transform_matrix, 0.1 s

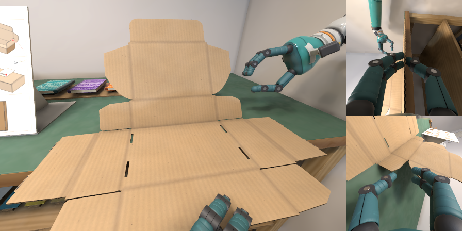R 516 -286 955, 12 85 -51, 31 46 83, 32, tips 0 -25 146, 12 23 147, -12 23 147. L 267 -98 855, 59 -80 -3, -1 2 -100, 0, tips 0 9 146, 12 -7 146, -12 -6 147. Base. Head -9 30. Camera 197 -15 1050, 85 -14 -50, -16 -99 0
right matrix: -0.942 0.313 0.124 0.516 0.264 0.458 0.849 -0.286 0.209 0.832 -0.514 0.955; gripper: 0.032; thumb: 0.000 -0.025 0.146; index: 0.012 0.023 0.147; middle: -0.012 0.023 0.147
left matrix: -0.804 -0.015 0.595 0.267 -0.595 0.023 -0.803 -0.098 -0.002 -1.000 -0.028 0.855; gripper: 0.000; thumb: 0.000 0.009 0.146; index: 0.012 -0.007 0.146; middle: -0.012 -0.006 0.147
base: 0.000 0.000 0.000
head: -0.165 0.522

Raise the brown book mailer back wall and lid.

right matrix: -0.966 0.233 0.117 0.504 0.235 0.582 0.779 -0.300 0.113 0.779 -0.617 0.965; gripper: 0.078; thumb: 0.000 -0.051 0.146; index: 0.012 0.050 0.147; middle: -0.012 0.050 0.147
left matrix: -0.803 -0.016 0.596 0.267 -0.596 0.024 -0.802 -0.098 -0.002 -1.000 -0.029 0.855; gripper: 0.002; thumb: 0.000 0.012 0.145; index: 0.012 -0.009 0.146; middle: -0.012 -0.009 0.147
head: -0.163 0.521
